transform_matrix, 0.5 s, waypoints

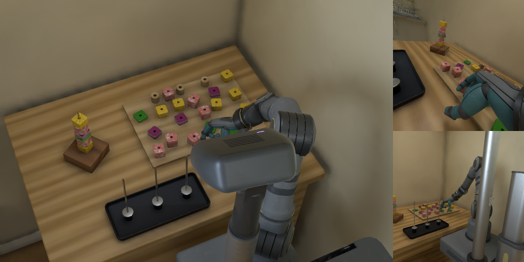R 417 -29 57, -22 43 -88, 89 45 0, 26, tips 13 12 104, 12 66 106, 5 36 62. Base. Camera -440 434 1368, 56 -27 -79, -41 -91 2
matrix: -0.392 0.895 -0.215 0.417 0.786 0.447 0.426 -0.029 0.478 -0.002 -0.878 0.057; gripper: 0.026; thumb: 0.013 0.012 0.104; index: 0.012 0.066 0.106; middle: 0.005 0.036 0.062
base: 0.000 0.000 0.000

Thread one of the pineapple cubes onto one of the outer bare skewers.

matrix: 0.197 0.976 0.096 0.490 0.874 -0.219 0.433 -0.168 0.444 -0.001 -0.896 0.068; gripper: 0.027; index: 0.013 0.067 0.106
